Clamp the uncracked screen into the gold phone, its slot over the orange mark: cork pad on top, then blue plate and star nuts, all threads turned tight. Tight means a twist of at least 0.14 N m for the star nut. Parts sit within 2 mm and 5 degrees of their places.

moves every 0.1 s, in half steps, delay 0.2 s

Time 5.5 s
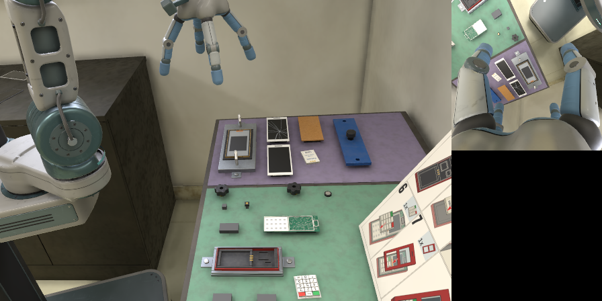C534 R483574446500600500477500597160t500407658i593500658m500593658r407500658e423517406

hold
B505500500
B518500500
B533500500
B543500500
B545500500
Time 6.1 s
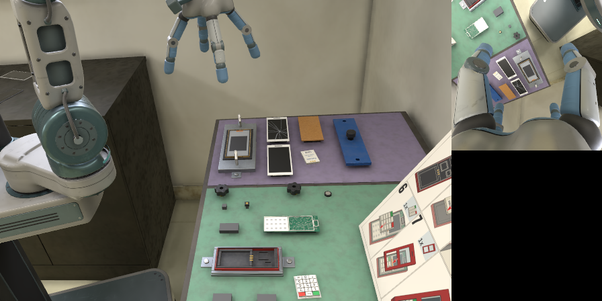C534 R490574447500600500477500597160t500407658i593500658m500593658r407500658e430517408

B538500500
B524500500
hold
hold
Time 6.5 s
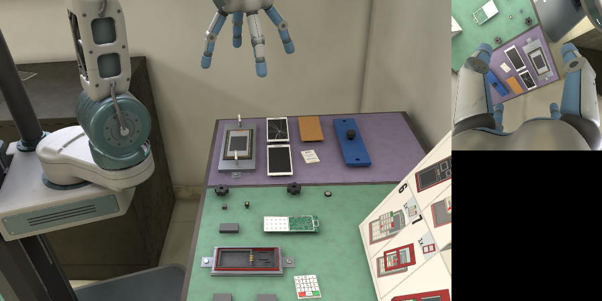C534 R507574451500600500477500597160t500407658i593500658m500593658r407500658e446517412

hold
hold
hold
hold
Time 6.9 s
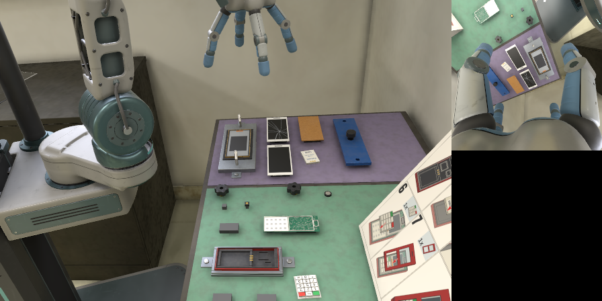C534 R506574451500600500477500597160t500407658i593500658m500593658r407500658e446517412

hold
hold
R504512499t500509500i491500500m500491500r509500500
R508526498500498500500t500512500i488500500m500488500r512500500
R516550496500490500500t500511500i489500500r511500500
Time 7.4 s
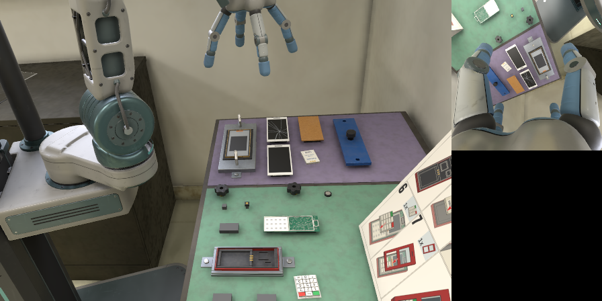C534 R506574451500600500477500597160t500407658i593500658m500593658r407500658e446517412

R521572493500484500500t500511499i490500499m500490499r510500499
R527588492500478500500t500511500i489500500m500489500r511500500
R531598491500472498500t500511500i489500500m500489500r511500500
R533602490500470498500t500512500i489500500m500488500r511500500
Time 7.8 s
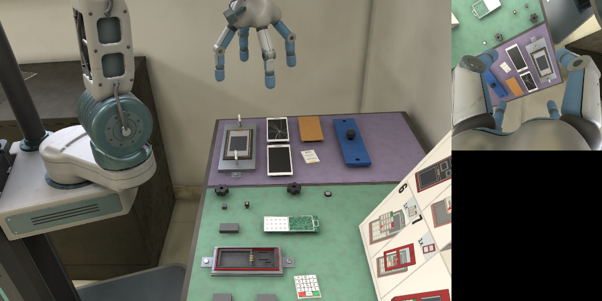C534 R510586450499600500469500595138t500422658i579500658m500579658r421500658e450518413

R531602493500470498500t500511500i489500500m500489500r511500500e539518509
R529602493501470498500t500511500i489500500m500489500r511500500
R525602492502472500500t500512500i489500500m500489500r511500500
R517596494500476500500t500511500i489500500m500489500r511500500
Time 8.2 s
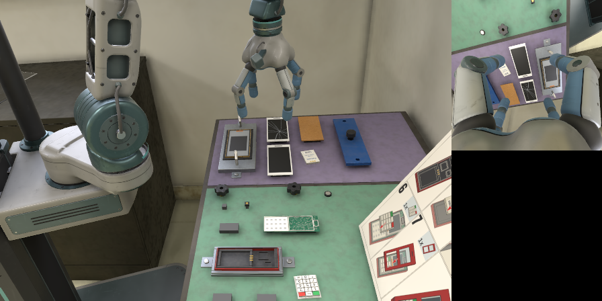C534 R516608448499600499449500586111t500436658i567500658m500566658r433500658e458521415

R510586498500482498500t500505500i490500500m500490500r510500500
R502562500501490498500t500503500i495500500m500495500r505500500
R500536500i500500499m500499500r500500499
R500516500t500507499i493500499m500493499r507500499
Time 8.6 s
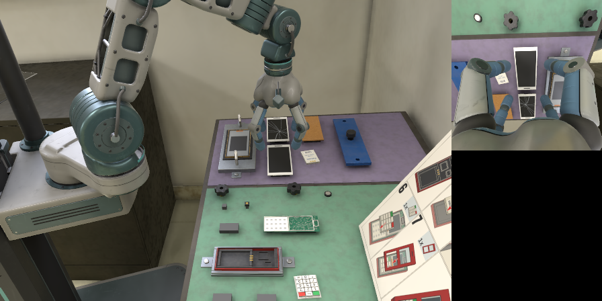C534 R519628447499600500436500576088t500447658i555500658m500554658r445500658e466526418

Rt500501500i499500500m500499500r501500500
Rt500506499i490500499m500490499r510500499
Rt500497500i501500500m500501500r499500500
R500500500i501500500r499500500
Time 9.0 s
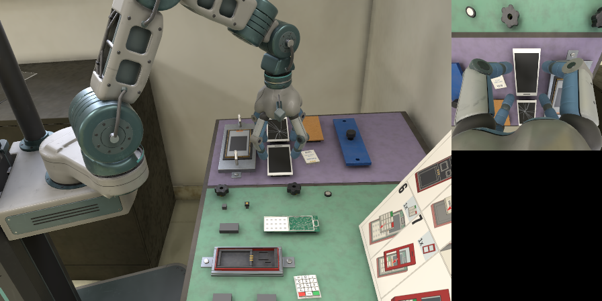C534 R519631447500600500435500576081t500451657i551500657m500551657r449500657e467526419

R500506500
R500514500
R500526500498500499500
R500532500
